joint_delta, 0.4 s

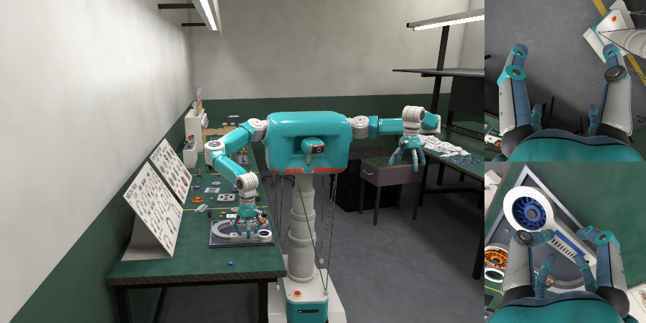R joints 65 55 -68 77 -96 80 -57, 536 -336 849, 0 0 -100, 2 -100 0, 48, tips 0 -30 123, 31 0 123, 0 31 123, -30 0 123. L joints 65 81 -39 114 -78 106 -40, 392 360 1071, 0 0 -100, 0 -100 0, 126, tips 0 73 123, 73 0 123, 0 -73 123, -73 0 123. Torso joints 437. Base. Camera 1727 -372 1516, -96 2 -30, 2 100 -2

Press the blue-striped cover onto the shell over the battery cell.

R488485494477493484489502t500499500i501500500m500499500r500500500 L504494497494497503500500t500500500 B500500500
